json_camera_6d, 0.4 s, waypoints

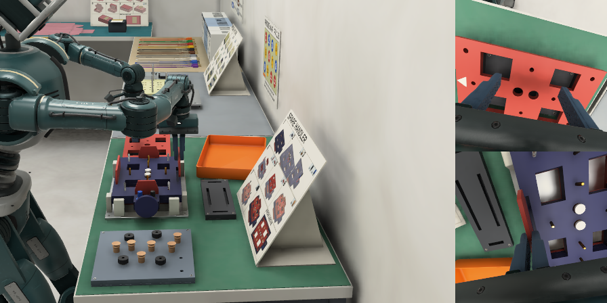R -141 12 1886, -1 94 34, -100 2 -9, 5. L -314 -60 2220, -1 94 34, -9 -34 94, 90. Base. Camera 763, 2 -94 -34
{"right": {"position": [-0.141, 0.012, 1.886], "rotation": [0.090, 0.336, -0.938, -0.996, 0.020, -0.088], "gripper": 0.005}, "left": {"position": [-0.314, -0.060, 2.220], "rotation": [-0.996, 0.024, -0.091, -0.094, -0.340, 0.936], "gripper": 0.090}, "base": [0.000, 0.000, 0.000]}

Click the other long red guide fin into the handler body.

{"right": {"position": [-0.147, 0.016, 1.890], "rotation": [0.089, 0.337, -0.937, -0.996, 0.016, -0.089], "gripper": 0.000}, "left": {"position": [-0.314, -0.060, 2.220], "rotation": [-0.996, 0.023, -0.091, -0.093, -0.341, 0.936], "gripper": 0.090}, "base": [0.000, 0.000, 0.000]}
